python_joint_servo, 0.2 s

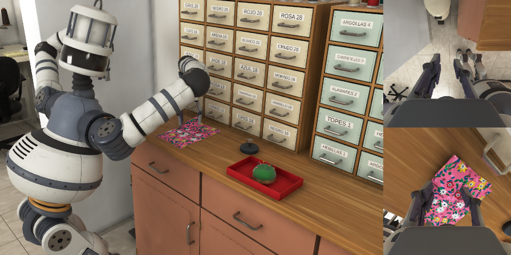R joints 147 22 69 88 -63 -80 20, 469 -81 900, 9 3 -100, 62 -78 3, 62. L joints 170 61 75 104 -54 -115 48, 319 300 1031, 0 0 -100, 0 -100 0, 30. Torso joints 370. Camera -454 -1087 1462, 62 67 -40, 73 -68 0
right.servo_j([2.558, 0.382, 1.198, 1.530, -1.098, -1.399, 0.356])
right.gripper.move(0.062)
left.servo_j([2.961, 1.057, 1.301, 1.822, -0.945, -2.013, 0.844])
left.gripper.move(0.030)
torso.move(0.370)

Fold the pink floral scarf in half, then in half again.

right.servo_j([2.581, 0.323, 1.172, 1.482, -1.100, -1.372, 0.679])
right.gripper.move(0.051)
left.servo_j([2.962, 1.057, 1.302, 1.822, -0.945, -2.014, 0.844])
